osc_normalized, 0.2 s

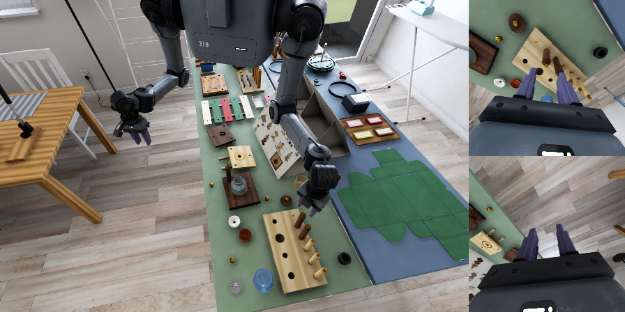R 299 -328 281, 0 0 -100, 21 -98 0, 38. L 358 405 224, 1 0 -100, 49 87 0, 42. Base. Camera 767 295 974, -58 -24 -78, -34 94 -3

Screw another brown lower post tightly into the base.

[0.000, 0.000, 0.000, 0.000, 0.000, 0.000, 0.19, -0.019, -0.004, -0.065, 0.001, 0.005, 0.009, 0.10, 0.000, 0.000, 0.000]
